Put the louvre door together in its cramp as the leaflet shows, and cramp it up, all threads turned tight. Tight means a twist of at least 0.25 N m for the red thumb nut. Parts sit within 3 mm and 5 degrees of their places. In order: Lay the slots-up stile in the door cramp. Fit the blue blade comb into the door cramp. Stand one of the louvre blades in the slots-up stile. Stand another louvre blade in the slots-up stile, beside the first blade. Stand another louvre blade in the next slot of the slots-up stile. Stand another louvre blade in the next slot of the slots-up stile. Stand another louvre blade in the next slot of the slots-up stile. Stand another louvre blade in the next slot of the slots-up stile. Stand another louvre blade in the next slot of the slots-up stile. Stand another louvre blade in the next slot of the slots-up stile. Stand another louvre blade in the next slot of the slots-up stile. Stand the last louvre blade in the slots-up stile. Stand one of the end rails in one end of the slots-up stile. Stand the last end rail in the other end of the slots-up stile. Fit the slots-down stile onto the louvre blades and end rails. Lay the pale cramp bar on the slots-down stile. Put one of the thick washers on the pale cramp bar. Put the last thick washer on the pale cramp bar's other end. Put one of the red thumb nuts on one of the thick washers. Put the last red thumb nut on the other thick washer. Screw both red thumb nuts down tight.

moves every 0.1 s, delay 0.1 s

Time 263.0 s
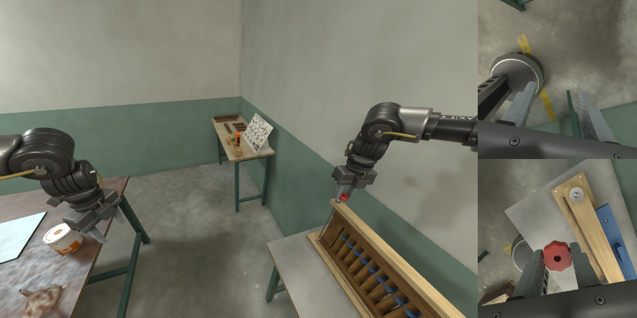C535 R594618348500600500600500499033e628534299 L402623321500600500525500597054e361535280

B536499469
R499498497 B527499478
L498499496 B516499484
R498498498
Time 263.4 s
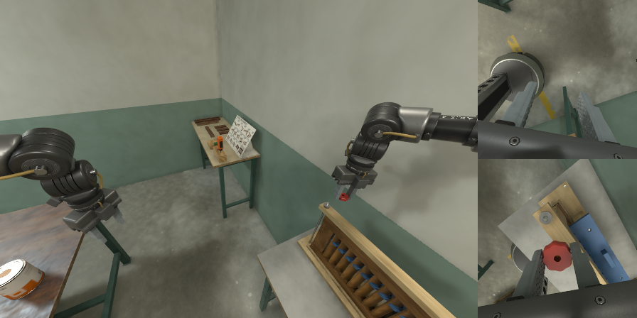C535 R594618348500600500600500499033e627534299 L402623322500600500525500597054e360535280

hold
hold
hold
hold
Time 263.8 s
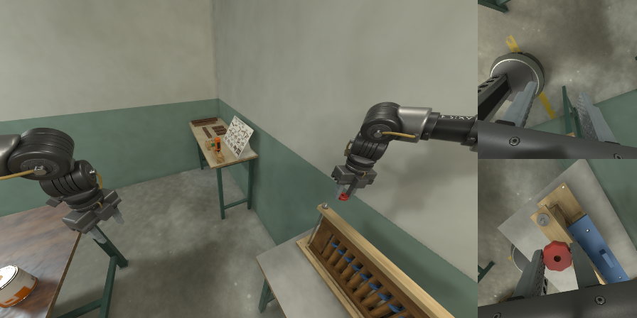C534 R594618349500600500600500499033e627534301 L401623322500600500525500597054e360535282

hold
R500501502
hold
hold
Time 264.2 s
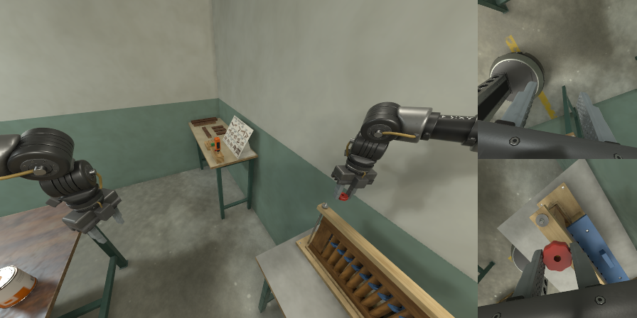C535 R594618349500600500600500499033e627534299 L401623321500600500525500597054e360535280

hold
hold
R493503512503500500500 B500500500
R486506523506500500500
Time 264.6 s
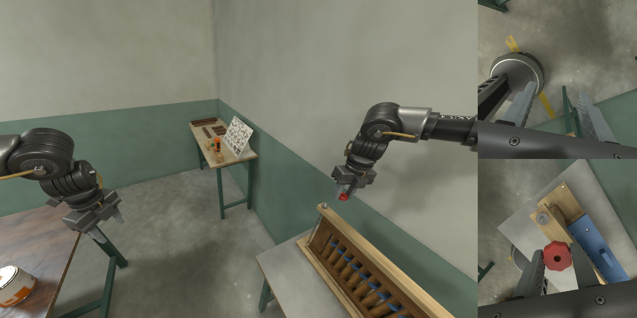C534 R594618349500600500600500499033e627534301 L402623322500600500525500597054e360535281

R485512522506500499500
R490516514504499499500
R495512506
R499505502
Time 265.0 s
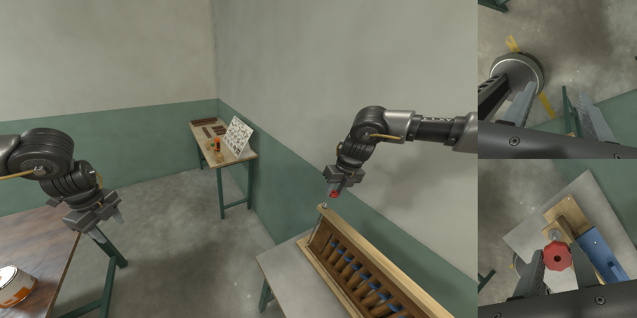C534 R589622356501600506600499499033e624536304 L402623322500600500525500597054e360535281

hold
hold
hold
R499509500
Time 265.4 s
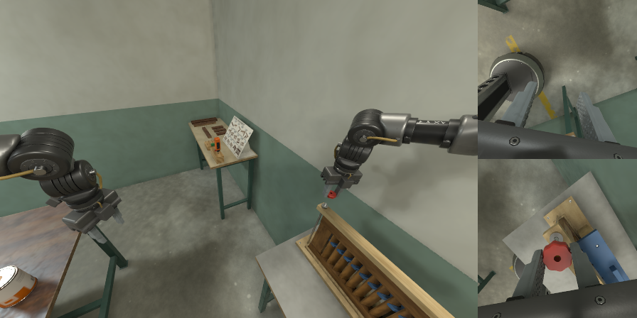C534 R589623356501600507600499500033e623537305 L401623322500600500525500597054e360535281

R499517500500501500500
R499523500
R499521500
R500517500
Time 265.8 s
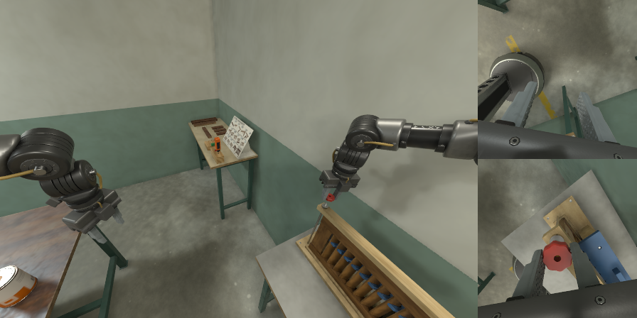C534 R589628356501600507600499499033e624540306 L402623322500600500525500597054e360535281

R500513500e501505501
R500511500e500503501
R500510499
R500508500
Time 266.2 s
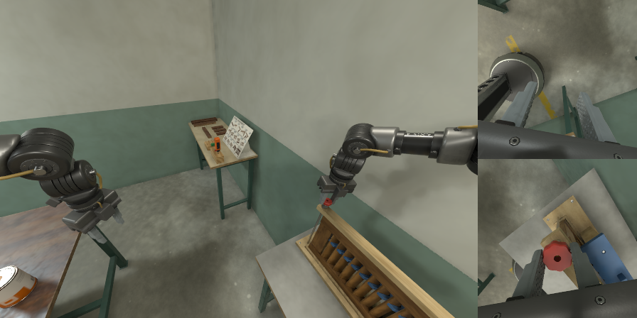C534 R588634357501600507600499499033e623543307 L401623322500600500525500597054e360535281

hold
hold
hold
hold
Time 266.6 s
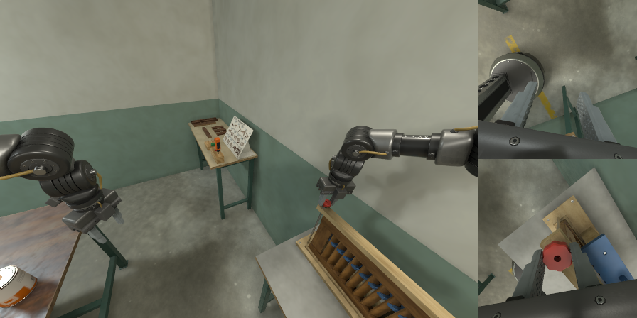C534 R588636357501600507600499499033e623544308 L402623322500600500525500597054e360535281

R501502500500500500518
hold
hold
hold
hold
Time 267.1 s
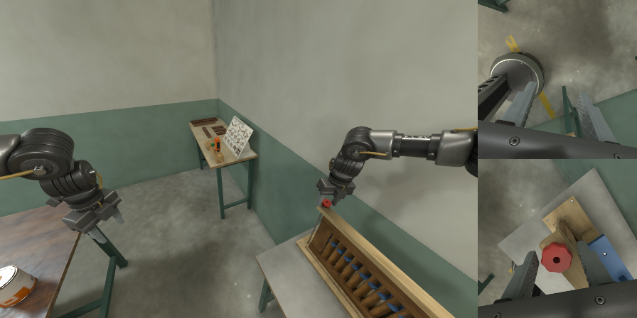C534 R589636357501600507600499499051e623544308 L401623322500600500525500597054e360535281

hold
R499493499
R500484500
R500479500500497500500
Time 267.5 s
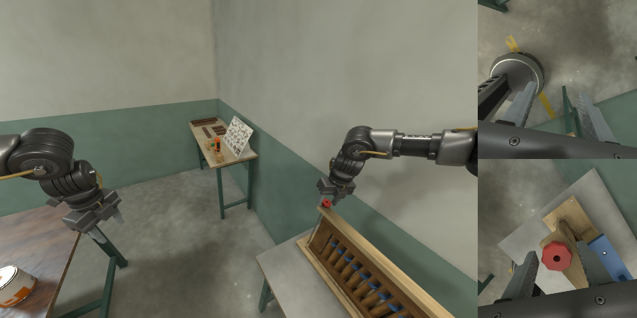C534 R588634356501600507600499499051e623543307 L401623322500600500525500597054e360535281

R500483500500491500500
R499489499500480499500
R499493498499466498500e497490499
R498494497499455497500e495488500
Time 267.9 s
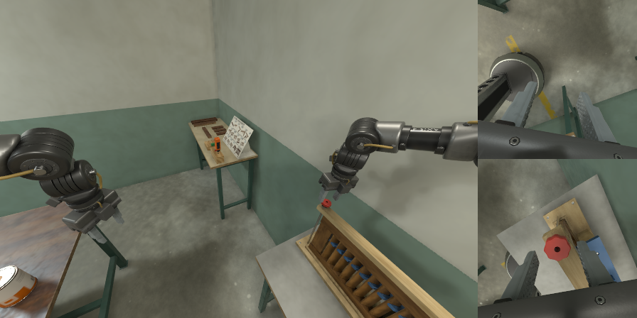C534 R588629356500600507597498523051e623539306 L401623322500600500525500597054e360535281

R497495496499447496500
R496495495499444496500
R495496494499443497500
R494496493499443497500e500498499
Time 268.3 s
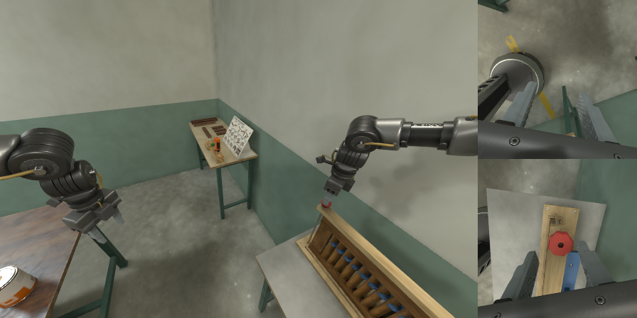C534 R587627355501600506565495576051e622536306 L401623322500600500525500597054e360535281

R493496492499443497500
R493497491499443497500
R493497491499443498500
R492497491498443498500e496491500
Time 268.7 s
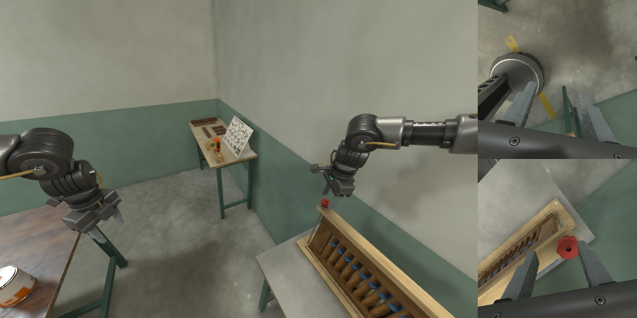C534 R584626352501600505495495600051e622535306 L401623322500600500525500597054e360535281

R492497491499443498500e498496500
R492497492499443498500e499500501
R492498491499443498500
R493497492499444498500
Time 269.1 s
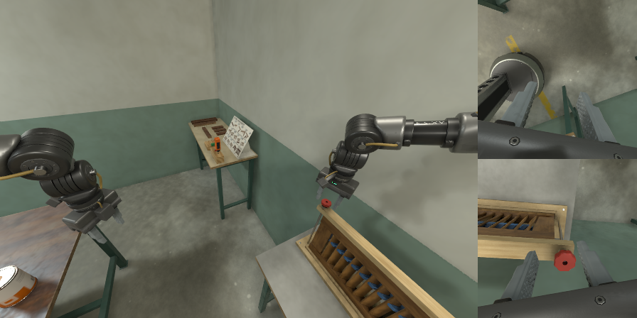C534 R581625349500600503428498569051e622534306 L402623322500600500525500597054e360535281

R492497491499443499500e497492499
R492497491499444499500e496491499
R491498490499445499500
R492497491499451499500e499501501
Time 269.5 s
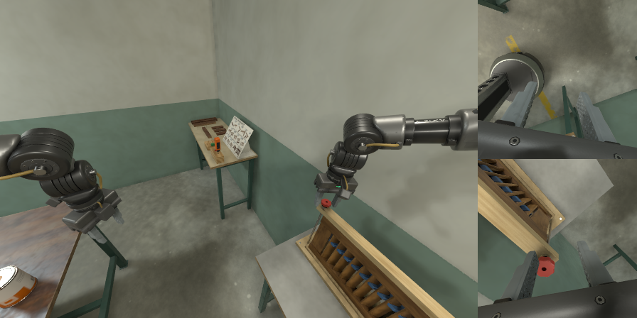C534 R578624345500600502400500501051e620531306 L401623322500600500525500597054e360535281

R492498491498461500500e501503501
R495498493498475500500
R497499496
R499500498500497500500
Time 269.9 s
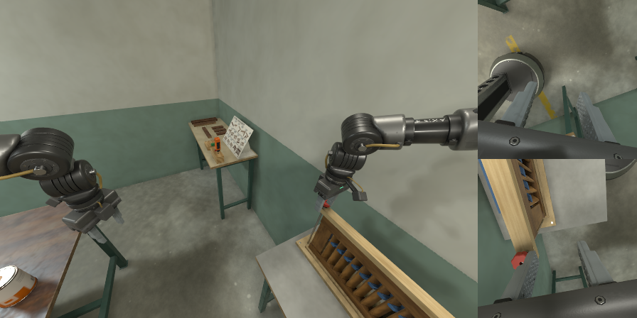C534 R576623342500600500410501456051e620531306 L401623322500600500525500597054e360535281

hold
R500500500
hold
hold
hold
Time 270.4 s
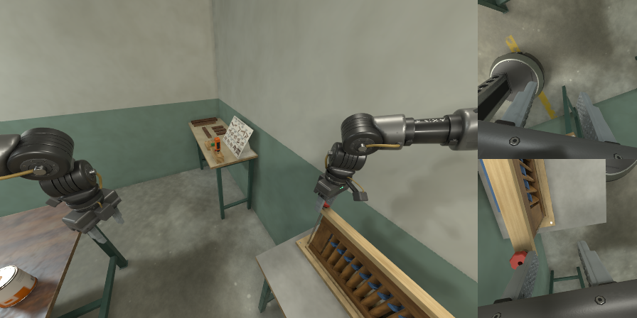C534 R575623342500600500411500455051e620531306 L401623322500600500525500597054e360535281

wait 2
B500500497
B500500490
B500500478
B500500467
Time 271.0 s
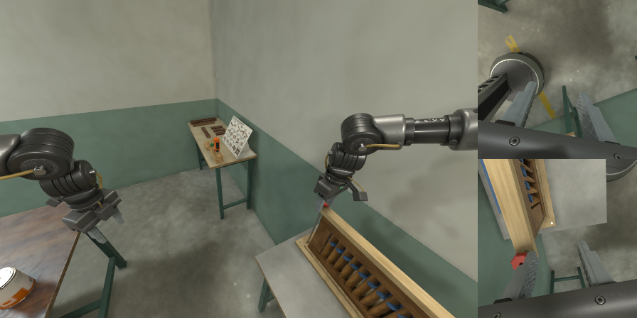C534 R576623342500600500411501455051e620531306 L402623322500600500525500597054e361535281

L503499501 B500500455
R503500500 B500500446
B500500438
R502500499 L501500500 B500500431
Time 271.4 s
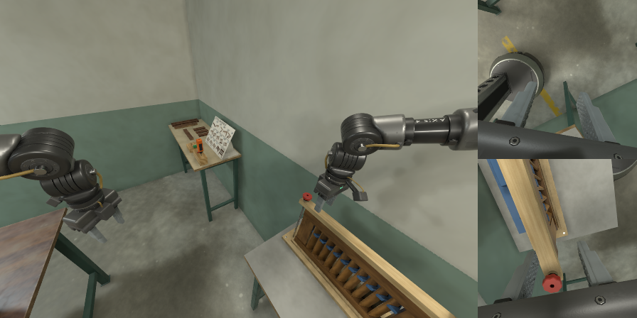C534 R576623342500600500411501455051e620531306 L402623322500600500525500597054e361535281

B500500426
B500500421
B500500419
L501499500 B500500418
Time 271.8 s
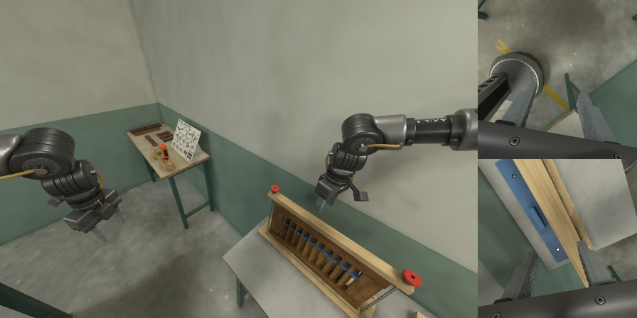C534 R576623342500600500411501455051e620531306 L402623322500600500525500597054e361535281

B500500420
B500500423
B500500429
B499500435
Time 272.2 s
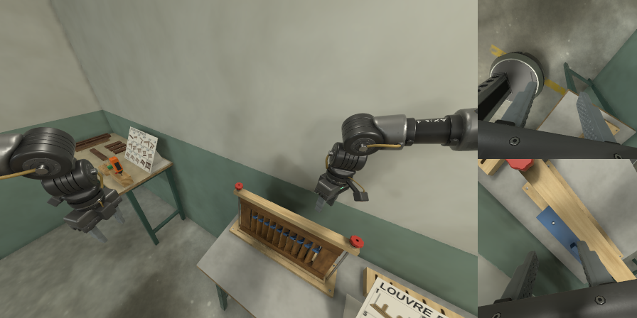C534 R576623342500600500411500455051e622531302 L402623322500600500525500597054e362535285

B499500442
B500500451
L499500499 B500500461
R499500501 B500500472
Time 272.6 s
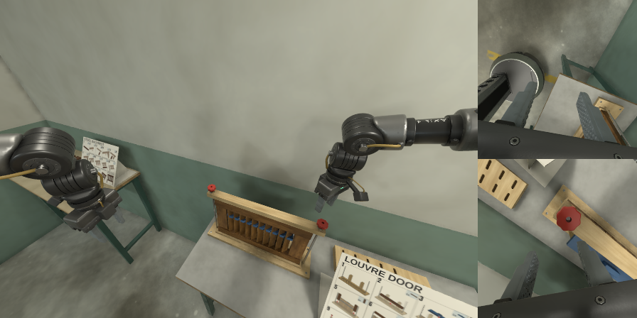C534 R576623342500600500411500455051e620531306 L402623322500600500525500597054e360535282

R498500501 L498501499 B500500484
R497499500 L497500498
R497499500
hold
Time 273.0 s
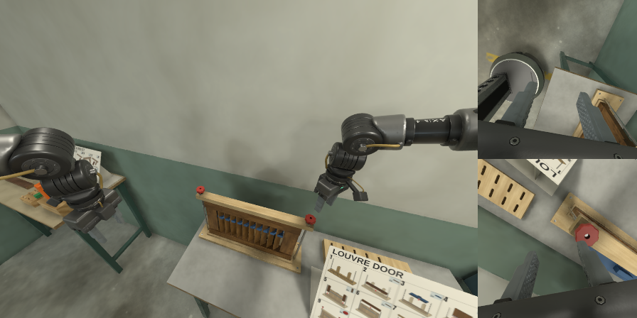C534 R575623342500600500411500455051e619531306 L401623322500600500525500597054e360535281

hold
hold
L502500500
hold
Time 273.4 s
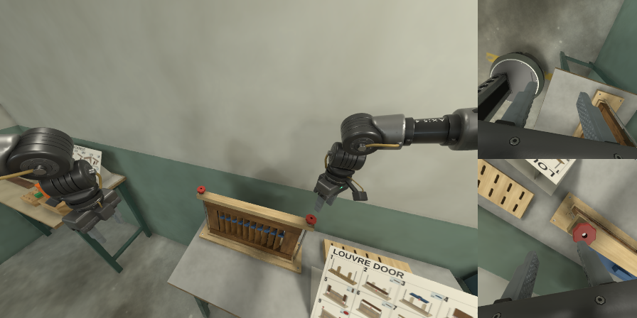C534 R575623342500600500411501455051e619531306 L401623322500600500525500597054e360535281

hold
hold
R497499499500490500500 L503499504500489500497
R495498498500478500500 L509499508500477500497
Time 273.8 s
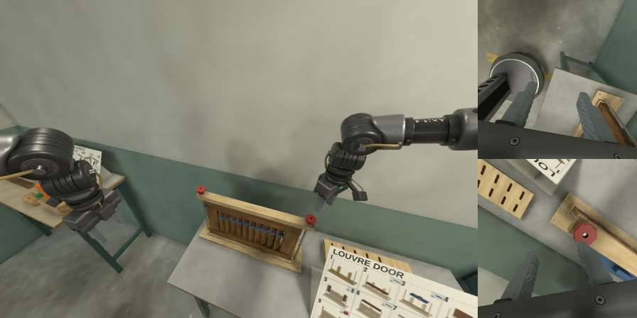C534 R575623342500600500411501455051e620531306 L402623322500600500525500597054e360535281

R493496496500463500500 L515498514500461500500e513496515
R491496496500454500500 L519498518500452500500e519489518
R489495495500448500500 L520497521500445500500e522490520
R488495495500446500500 L520497521501444500500e521496520
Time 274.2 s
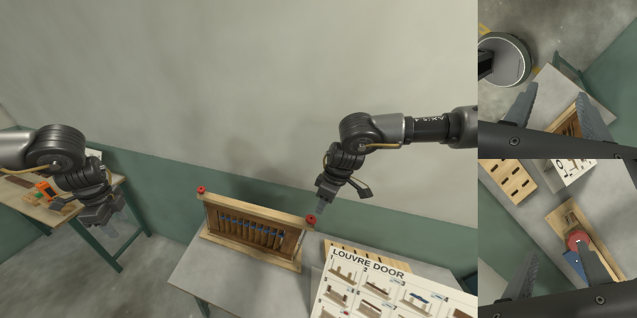C534 R573622341500600501437501423051e618530307 L406622326500600500480500598051e365533286

R488495494500445500500 L521497521501443500500e518501519
R488495495500445499500 L521497520501443500500e520502520
R489497495500446499500 L521498521500443500500e524495519
R490498496499448500500e495501504 L521498522500443500500e525494518
